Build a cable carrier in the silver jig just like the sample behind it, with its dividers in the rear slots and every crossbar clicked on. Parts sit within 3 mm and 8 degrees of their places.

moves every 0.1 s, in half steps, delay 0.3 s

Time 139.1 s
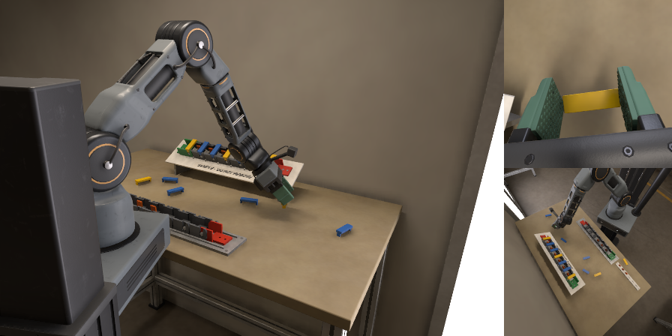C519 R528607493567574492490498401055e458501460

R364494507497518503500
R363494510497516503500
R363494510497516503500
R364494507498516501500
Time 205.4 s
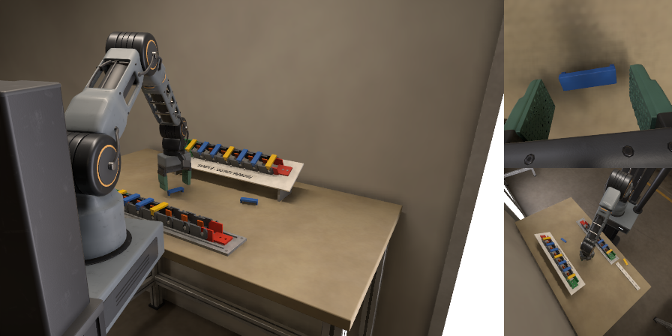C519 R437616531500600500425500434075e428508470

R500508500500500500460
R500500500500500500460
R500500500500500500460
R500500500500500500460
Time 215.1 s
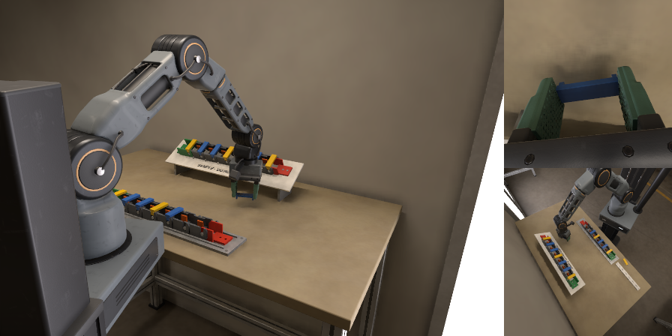C519 R496614511499600501401499513055e457507457

R429478408497420503500
R428478406495424504500
R429482408495430504500
R438492420496446502500
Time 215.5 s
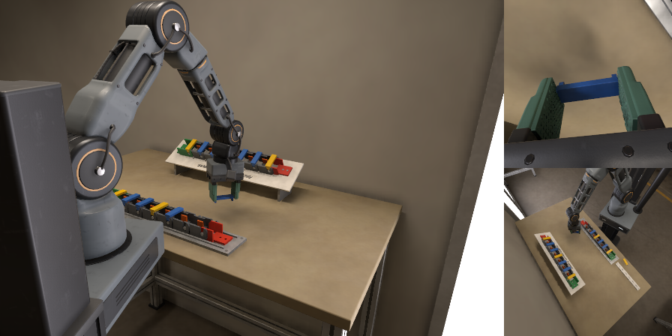C519 R480608492497600499408497462055e448492446

R452504438496464502500
R473516466498480501500
R490522487
R499518498
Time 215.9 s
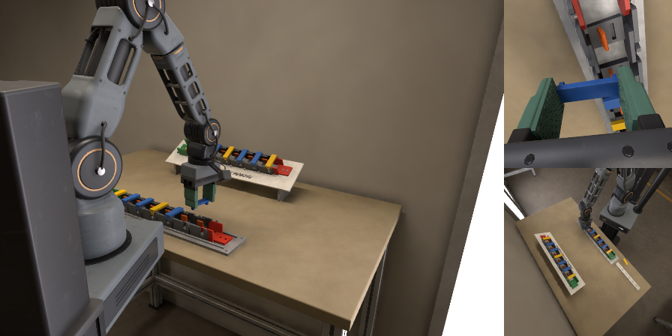C519 R466604473496600495439494421055e439483434

R500506500
hold
hold
hold
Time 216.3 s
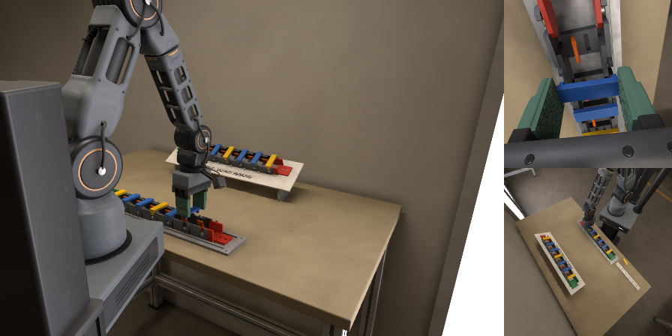C519 R461607466497600494450493414055e439483435

hold
R501502502498500501500
R502506504
R502506504498498501500
R501506502
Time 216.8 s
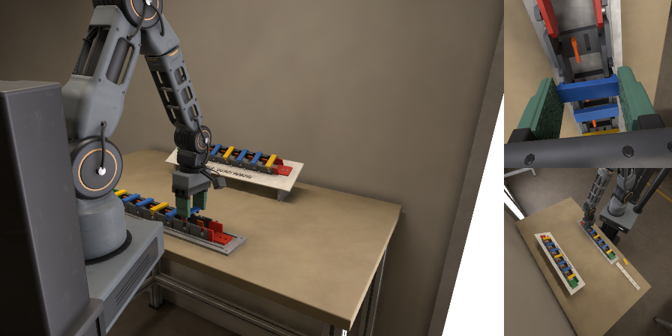C519 R461607466497600494450493414055e439483435

R501506502
R500508500
R499506498
R498504494
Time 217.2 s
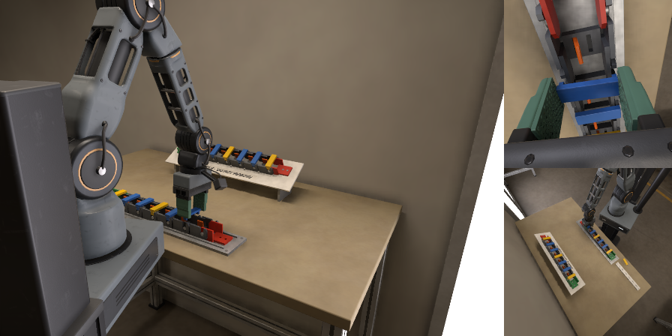C519 R461608467496600493451492413055e439484436

R498504496502500499500
R499506498504500498500
R500508500507500495500
R500510500510500494500
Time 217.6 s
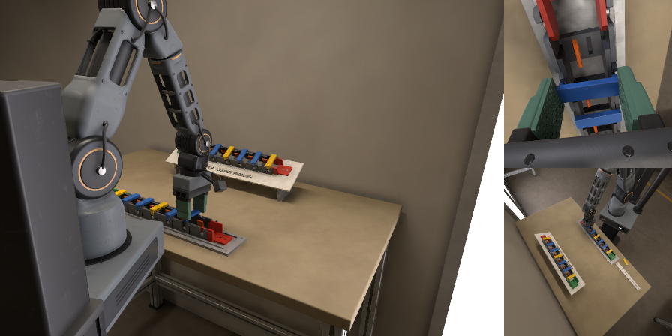C519 R461610466496600493451492413055e440485437

R500510500
R500510500
R500514500
R500516500
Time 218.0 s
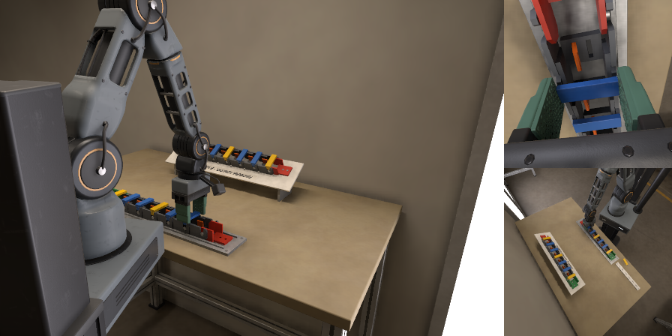C519 R461611466499600498450498413055e440485437

R500516500
hold
R500512500
R500506500
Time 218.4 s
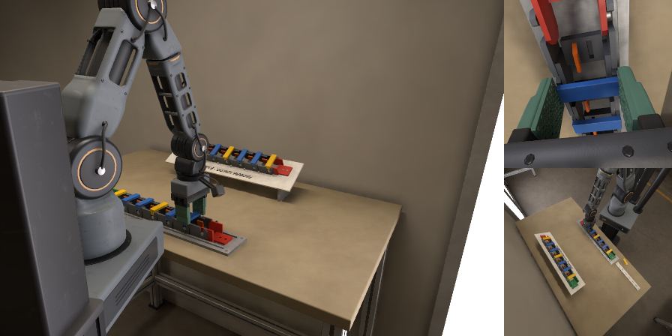C519 R460612466500600499450499413055e440485437

R500504500
R500502500
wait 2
R500502500500500500510
hold
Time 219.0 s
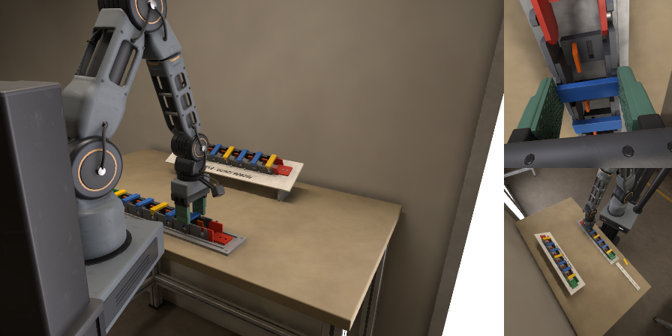C519 R460612466500600499450499413055e440485437

hold
hold
hold
hold
R500492500
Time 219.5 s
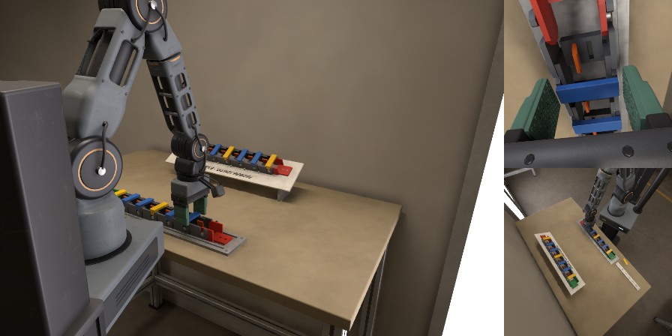C519 R460612466500600499450499413064e440485437

R500482500
R488470507500496500510
R465460519500490500500
R434464534500480500500
R403478549500470500500
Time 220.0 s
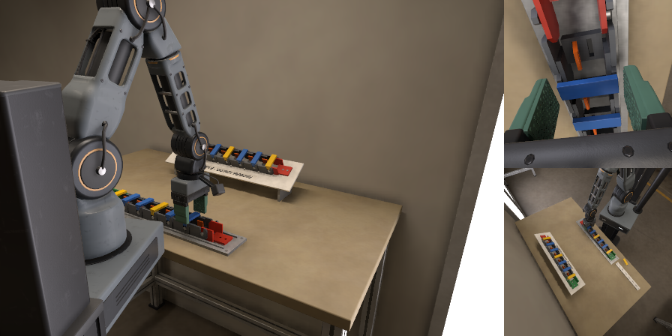C519 R460610466500600499450499413065e439484436

R383492558500460500500
R375498559501454502500
R375500554501452502500
R377502554501448502500
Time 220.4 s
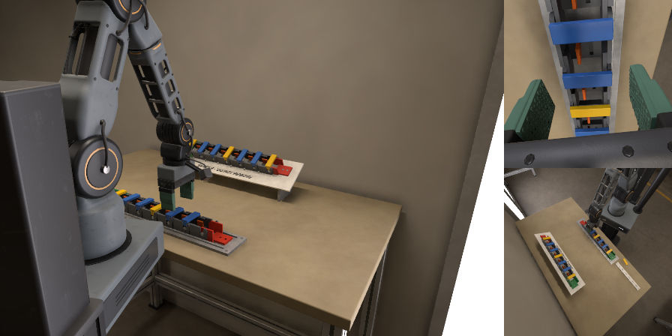C519 R448603473500600499462499407075e431481433

R375502552501446502500
R372500551501444502500
R372500547501444502500
R371500545501444502500
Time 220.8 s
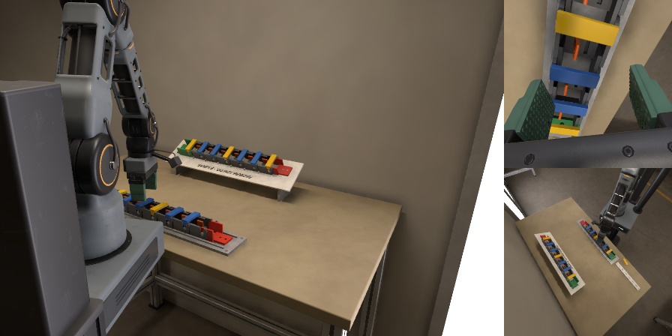C519 R426603483501600499491499400075e421482438

R369502544499446503500
R368502542499450503500
R375508537501456502500
R383518532501462502500
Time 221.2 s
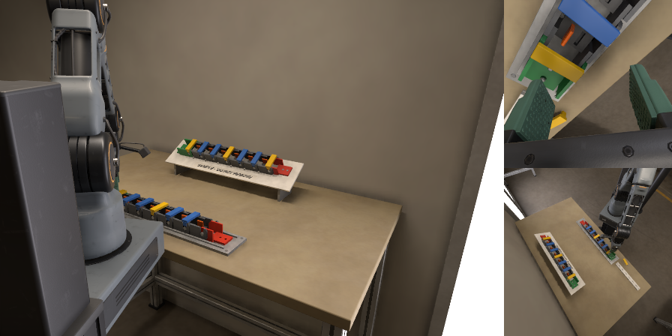C519 R396603495501600500536499407075e409486444

R404534525501470502500
R436550518501478502500
R467554509501486502500
R488544503
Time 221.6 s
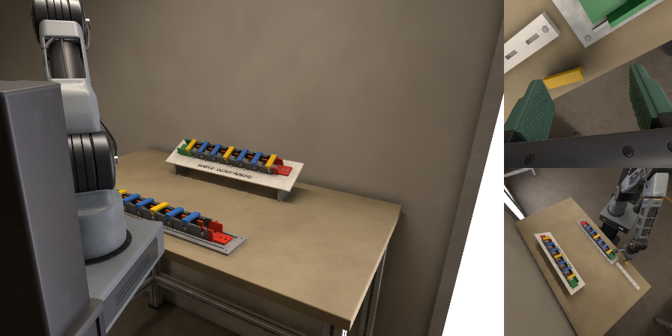C519 R370604503501600500563499423075e397493450

R498526501
R500510500
hold
hold
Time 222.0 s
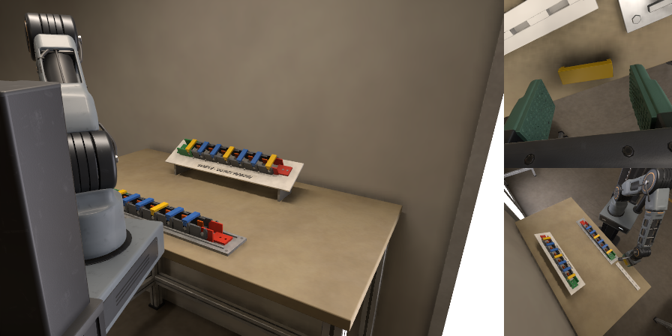C519 R361613505501600500572500430075e390501456

R502510504498498501500
R502518506
R502522504
R500516500500500500460
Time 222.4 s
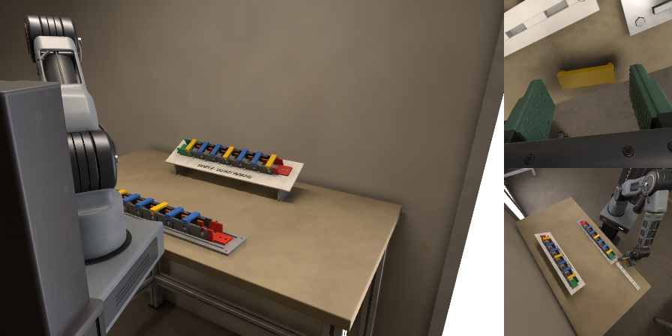C519 R361616505500600500572500430075e389502457

R500510500500500500460
R500504500500500500460
hold
hold
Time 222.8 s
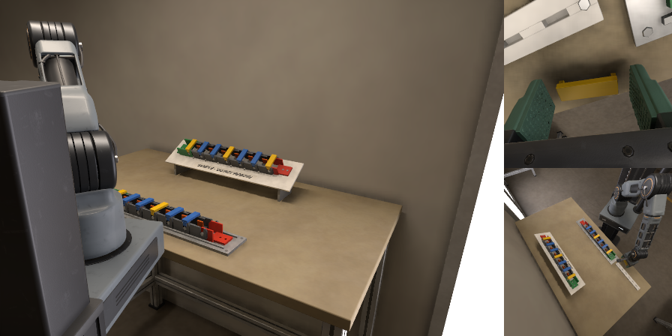C519 R361619506500600499572499431075e389504459

R500500500500500500460
R500500500500500500460
R500500500500500500490
R500496500500500500490
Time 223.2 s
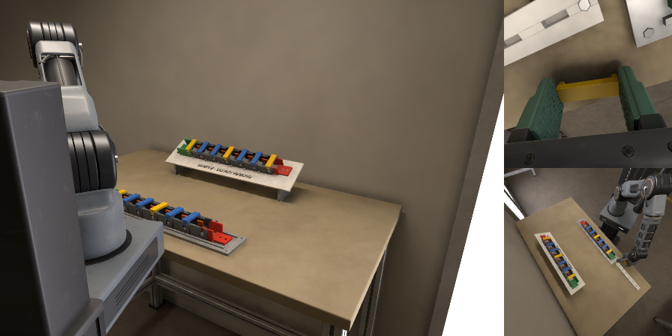C519 R361620506500600499572500431056e389505459

R502472499500504500490
R508444499500508500500
R532418499500514500500
R560412499500522500500
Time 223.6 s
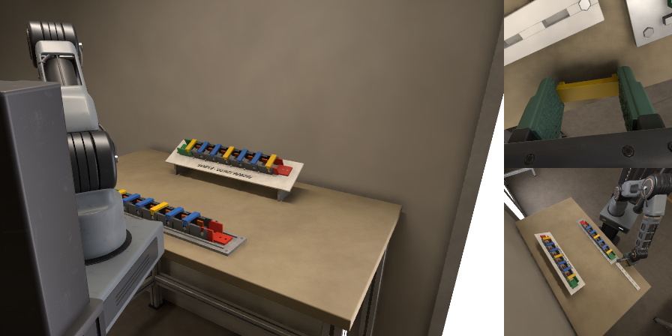C519 R361619506500600499572499431055e389505459

R595434493497530499500
R620466487497536499500
R631490482497538497500
R633498477497542497500
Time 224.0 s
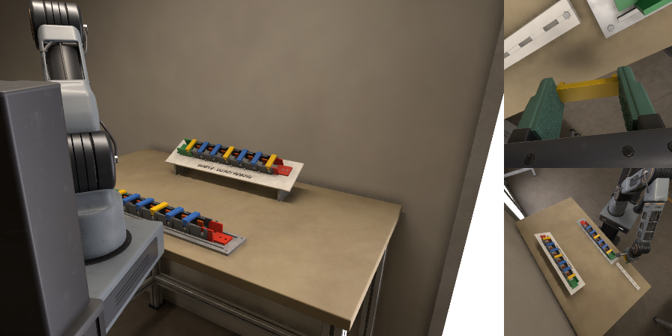C519 R370603506499600500563500422055e396495452

R632500469497544497500
R631502465499544498500
R630502459498546496500
R629502455497548497500
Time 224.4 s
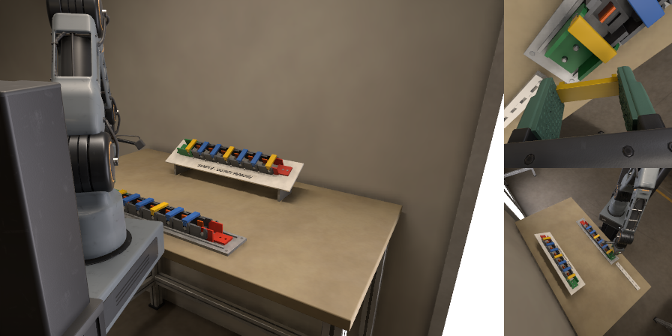C519 R397600501500600497538498408055e408488447

R625502448497548497500
R623502442497546499500
R621500436497544499500
R617500434497542499500
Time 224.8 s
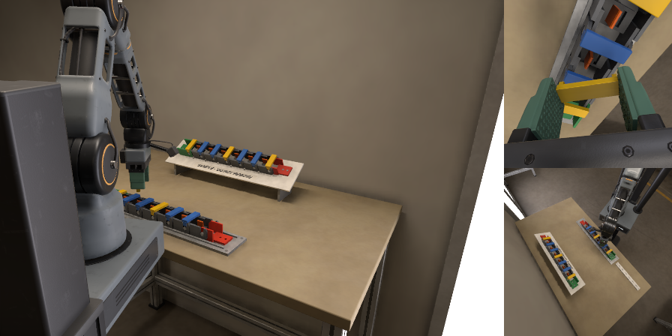C519 R423600492499600496505496400055e420484442

R615502428496540500500
R614502424497538499500
R603504424497532497500
R593508426497526497500
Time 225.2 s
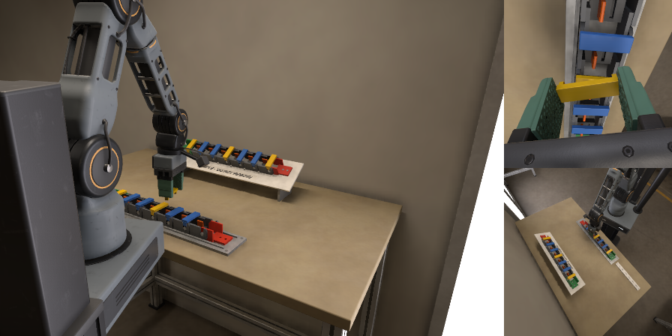C519 R448600479497600495474495404055e429482435

R573518441497520499500
R551528457497514499500
R528530478
R510528492
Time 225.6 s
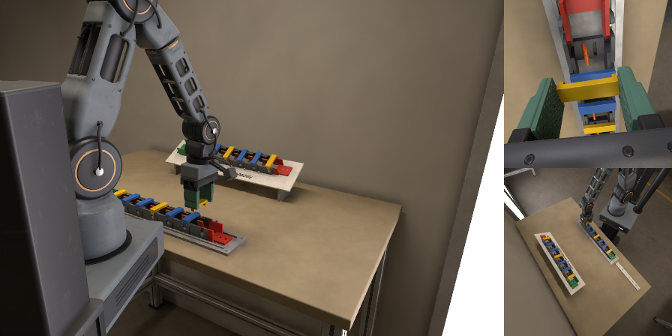C519 R468601463496600495454494412055e438481430

R500516500500500500500
hold
R500500500
hold
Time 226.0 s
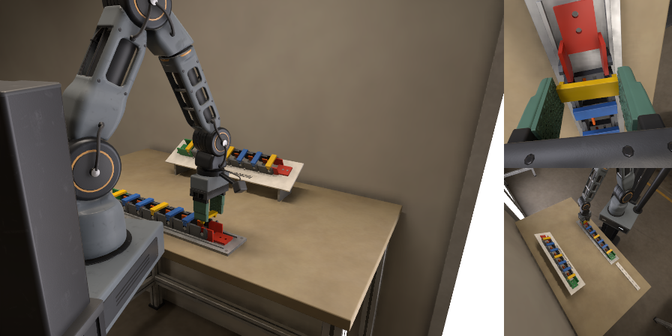C519 R473607459496600494450493414055e444484431

hold
R500502500
R501504502501500497500
R502506504
R501506502
R501506502
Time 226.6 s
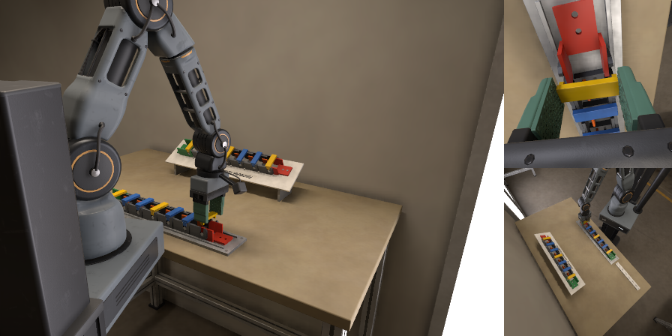C519 R473607459496600494450493414055e444484432

R500508500
R499508498
R498506496
R498504496
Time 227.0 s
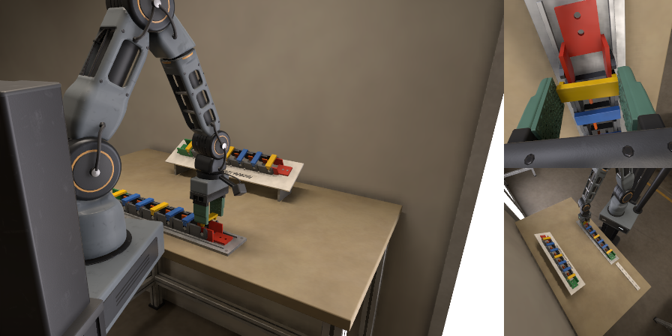C519 R473609460497600494450494414055e445485433

R499504498501502497500
R500506500505502496500
R500508500510500494500
R500510500511500495500
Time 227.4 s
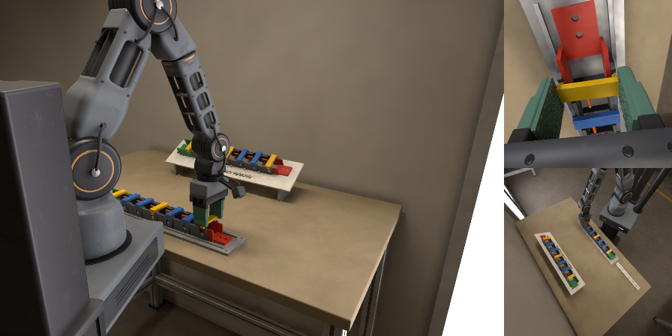C519 R473610459497600494450494414055e446485434

R500510500506500498500
R500514500
R500516500
R500516500
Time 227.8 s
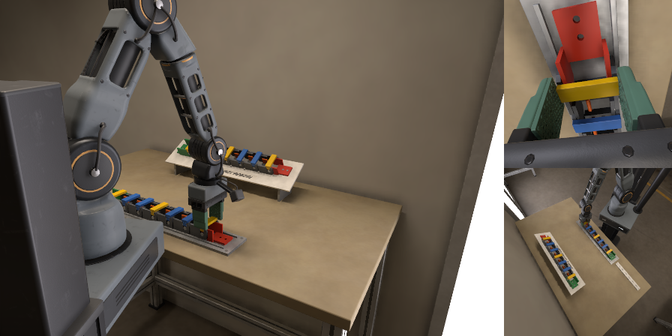C519 R473611459501600500449500414055e446485433

hold
R500514500
R500510500
R500506500
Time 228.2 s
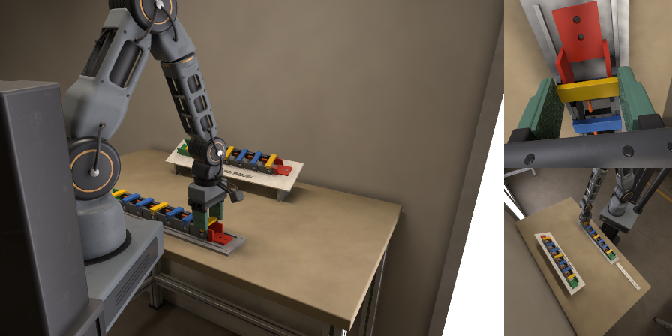C519 R473612459501600500449501414055e446485433

R497504499
R497502499
hold
hold
hold
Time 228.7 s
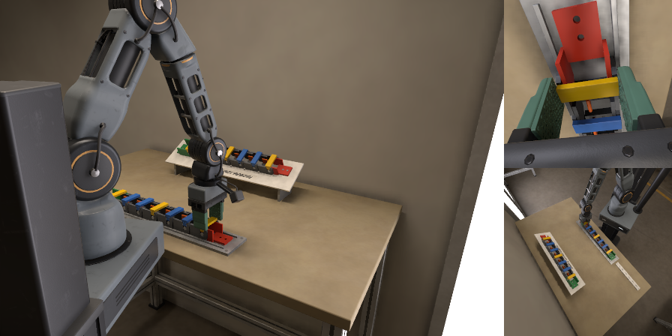C519 R473611459501600500449501414055e446485433

R497502499500500500510
hold
hold
R500502500
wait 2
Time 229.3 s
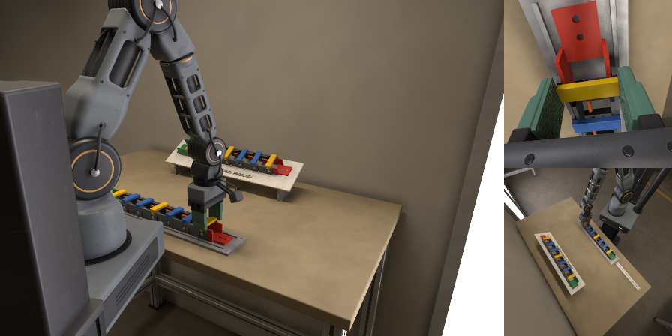C519 R472612459501600501449501414058e446485433

R500488500
R500466500
R499444498
R499428498
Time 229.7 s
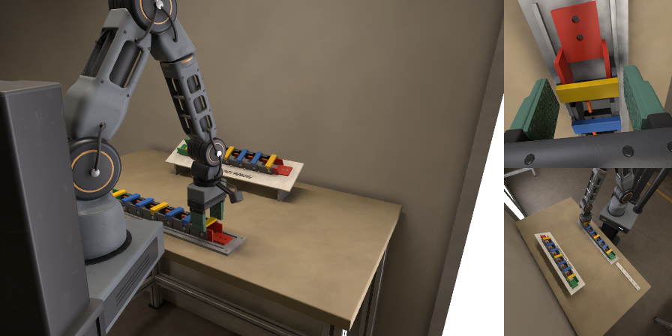C519 R472612459501600500449501414065e446485433

R500420500500500500529
R500420500
R500430500
R500442500
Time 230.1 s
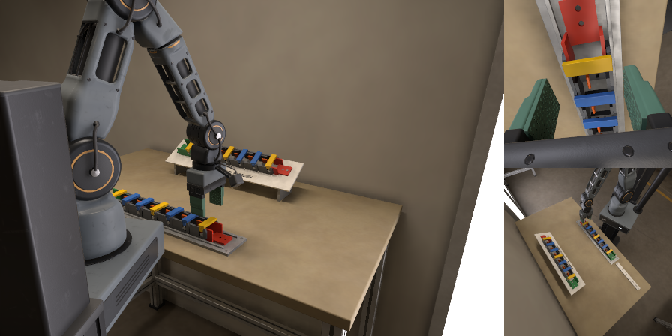C519 R472599459501600501449501414065e439480426

R501462502498500501500
hold
R500498500
hold
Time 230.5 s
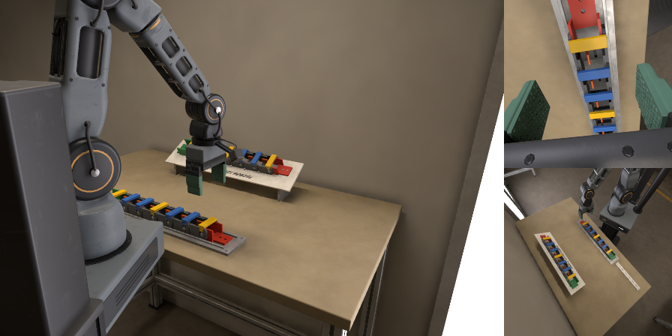C519 R472585459501600501449501414091e429477416

hold
hold
hold
hold
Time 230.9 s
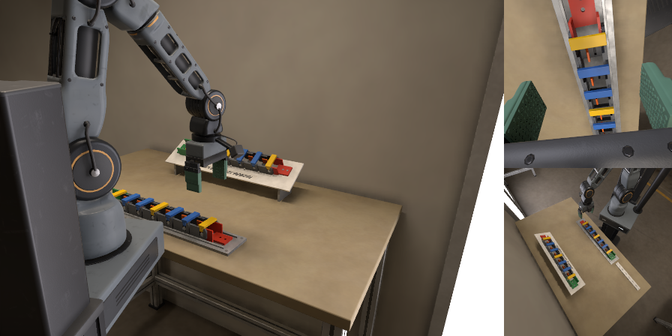C519 R472584459501600500449501414094e428477415

hold
hold
hold
hold
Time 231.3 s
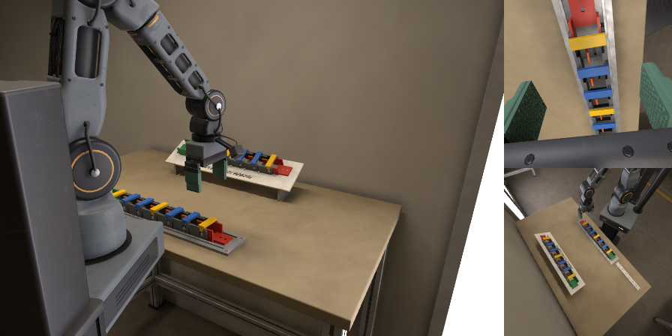C519 R472584459501600500449501414094e428477415

hold
hold
hold
hold
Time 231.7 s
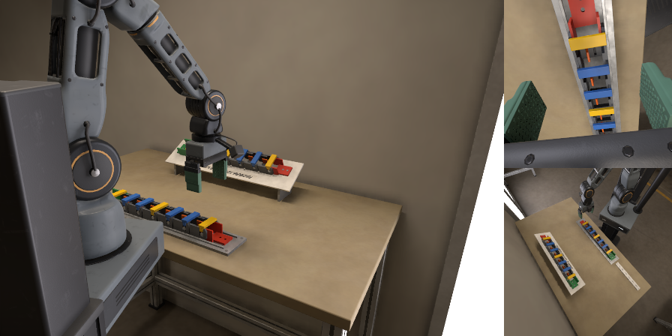C519 R472584459501600500449501414094e428477415

done
